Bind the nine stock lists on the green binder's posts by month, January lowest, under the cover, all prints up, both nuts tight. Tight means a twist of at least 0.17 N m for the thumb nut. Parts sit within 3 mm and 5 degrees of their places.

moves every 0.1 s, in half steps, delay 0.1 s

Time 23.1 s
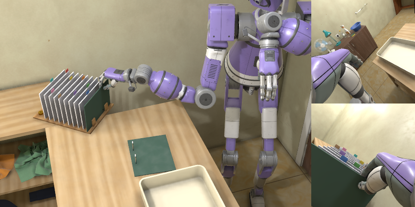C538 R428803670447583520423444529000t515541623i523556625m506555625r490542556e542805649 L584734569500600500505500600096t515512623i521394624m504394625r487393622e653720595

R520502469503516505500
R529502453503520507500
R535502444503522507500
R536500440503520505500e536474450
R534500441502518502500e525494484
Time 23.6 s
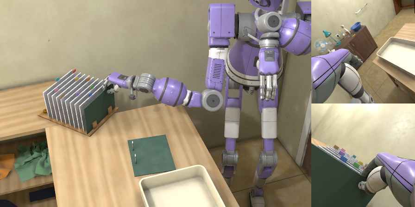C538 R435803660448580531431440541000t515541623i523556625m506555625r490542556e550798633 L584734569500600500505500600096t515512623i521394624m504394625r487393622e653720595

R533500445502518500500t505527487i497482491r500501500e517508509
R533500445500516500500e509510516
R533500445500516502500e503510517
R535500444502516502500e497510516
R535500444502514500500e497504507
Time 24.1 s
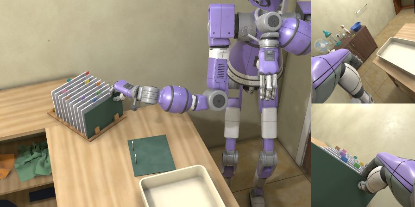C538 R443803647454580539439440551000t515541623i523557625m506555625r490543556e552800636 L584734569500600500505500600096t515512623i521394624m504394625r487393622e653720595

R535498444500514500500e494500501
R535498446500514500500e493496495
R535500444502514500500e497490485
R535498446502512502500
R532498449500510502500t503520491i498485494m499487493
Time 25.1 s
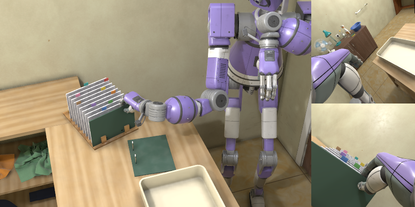C538 R455803630460580545447440560005t516540623i523560626m507558626r490543556e551796631 L584734569500600500505500600096t515512623i521394624m504394625r487393622e653720595

R500488500t500493500i500504499m500505499r500499501
R500466498t500493500i500505499m500506499r500499505
R503444496r500499505
R503440496t499497501i501500500m500501500r500499505
R502448498i500498501r500499505
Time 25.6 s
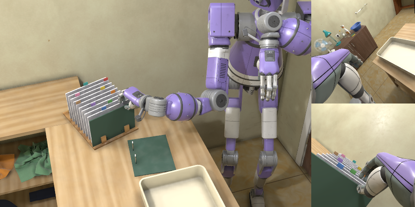C538 R455793629460580545447440560018t515532624i523565625m507564625r490542561e550794628 L584734569500600500505500600096t515512623i521394624m504394625r487393622e653720595

R502470500r500499505
hold
Ri500499500
hold
R498498500 L500498500
R498486498e491490506 L500484502498500500500e493498503
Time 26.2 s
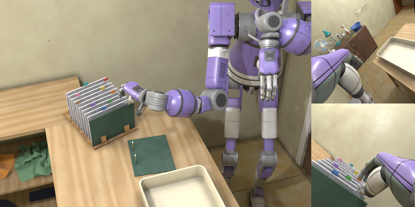C538 R455789629460580546447440560017t515531624i523563626m507563625r490541566e550793627 L584734569500600500505500600096t515512623i521394624m504394625r487393622e653720595

R500466498498500500500e484472517 L499462504e490482510
R500452500e483456525 L501446506498500500500e491464517
R500448502498500500500e483450527 L501446504e492462521
R500460500500500500500e484452530 L500460500500500500500e490476520
R500472500e486456532 L499478496e492486523
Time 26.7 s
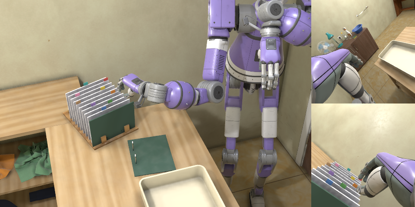C538 R455778629460580544447440561017t515531624i523563626m507563625r490541566e545782633 L584721570500600498505502600096t515512623i521394624m504394625r487393622e650713600

R500494500504500501500e487480526 L500502492504500501500e495502513
R500506502e491498515 L499510494
R500508500502500498500e495508503 L501510496
L500494502498500500500
hold
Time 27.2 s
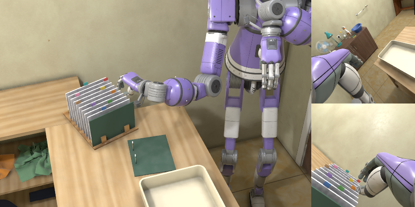C538 R455777629460579546447439559017t515531624i523563626m507563625r490541566e544780636 L584722569499600500505500600096t515512623i521394624m504394625r487393622e649713601

hold
B499498493
B497495479
B493490463
B490486449
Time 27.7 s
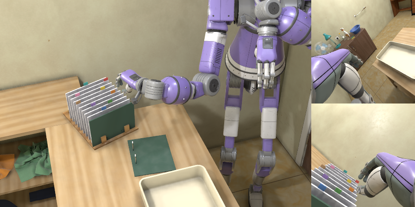C538 R451777638463579548451439562017t515531624i523563626m507563625r490541566e539780641 L576722572499600500510500599096t515512623i521394624m504394625r487393622e642713600

B488484439
B487482430
B487481427
B487481428
B487482433
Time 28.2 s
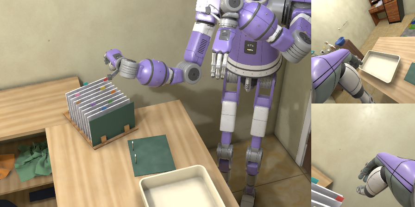C538 R434777686476580555467439573017t515531624i523563626m507563625r490541566e521780667 L539722591500600500534500594096t515512623i521394624m504394625r487393622e611713602

B489485441
B492488454
B494492468
B497496484
hold
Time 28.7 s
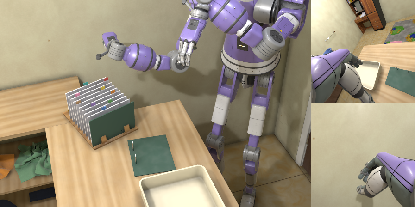C538 R431777717485580558479440577017t515531624i523563626m507563625r490541566e513780685 L520722607500600500548500588096t515512623i521394624m504394625r487393622e593713607

R502498498
hold
hold
hold
R500494498500486500500t500501500i500499500
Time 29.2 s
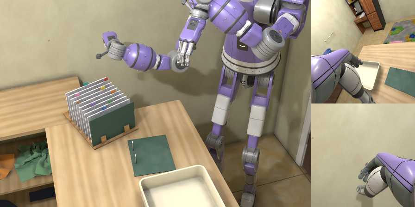C538 R431777716484580559479439577017t515531624i523563626m507563625r490541566e513780684 L520722606500600500548500588096t515512623i521394624m504394625r487393622e593713606

R503486494500472500500t501506499i500496499m500498500r500500499e526526523
R505482493498456498500t500501500i500498500r500499500e530542555
R504484491499442496500t501505499i500497499e528550587
R503492486499434494500t500498500i500501500r500500501e523548606
R501502482498432489500e512536620
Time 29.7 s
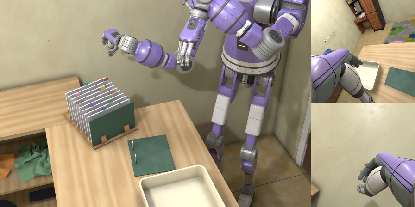C538 R431774713464581547447441561010t515535624i523559625m507561625r490540566e520790701 L520722606500600500548500588096t515512623i521394624m504394625r487393622e593713606

R502508478498434487500e508522609
R500510478501434486500e514514588
R501512476503434484500e516508574
R500510478503434484500e511502571
R499512475505434487500e504496576
